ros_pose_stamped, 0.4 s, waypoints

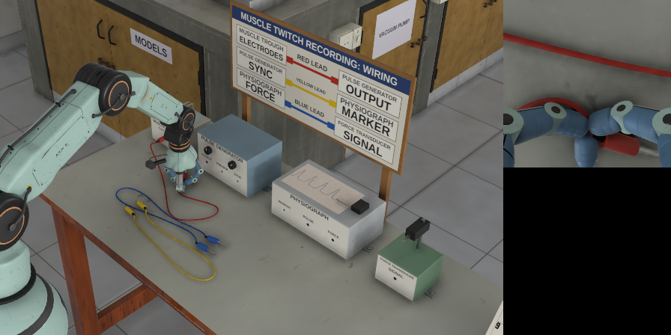R 608 163 0, 7 6 -100, 75 65 9, 4, tips 0 -8 132, 8 5 133, -11 6 132. Base. Camera -457 -1175 1308, 57 57 -59, 71 -71 1
pose: {position: {x: 0.6076, y: 0.1627, z: 0.0003}, orientation: {x: 0.417, y: 0.908, z: 0.043, w: 0.019}}
gripper: {position: 0.0036}
thumb: {thumb_x: 0.0000, thumb_y: -0.0075, thumb_z: 0.1322}
index: {index_x: 0.0081, index_y: 0.0051, index_z: 0.1331}
middle: {middle_x: -0.0110, middle_y: 0.0055, middle_z: 0.1321}
base: {forward: 0.0000, left: 0.0000, turn_left: 0.000}

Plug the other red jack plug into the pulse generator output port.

pose: {position: {x: 0.6074, y: 0.1628, z: 0.0412}, orientation: {x: 0.417, y: 0.908, z: 0.043, w: 0.019}}
gripper: {position: 0.0000}
thumb: {thumb_x: 0.0000, thumb_y: -0.0051, thumb_z: 0.1307}
index: {index_x: 0.0031, index_y: 0.0020, index_z: 0.1300}
middle: {middle_x: -0.0063, middle_y: 0.0038, middle_z: 0.1295}
base: {forward: -0.0001, left: 0.0000, turn_left: 0.000}
